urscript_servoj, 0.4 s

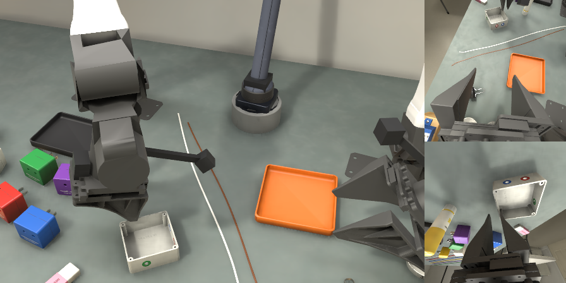R joints 38 22 95 64 105 86, 342 -79 43, 15 -21 -97, 74 67 -3, 20. L joints -19 -14 138 58 43 80, 282 214 115, 22 -70 -68, -97 -21 -9, 75. Camera 696 216 563, -69 -31 -65, -40 91 -1
servoj([0.6674, 0.3849, 1.6553, 1.1175, 1.8289, 1.5023]) # right
rq_move(187) # right
servoj([-0.3336, -0.2368, 2.4067, 1.0054, 0.7515, 1.3949]) # left
rq_move(0) # left

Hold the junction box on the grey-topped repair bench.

servoj([0.6685, 0.3968, 1.6902, 1.0506, 1.8243, 1.5092]) # right
rq_move(196) # right
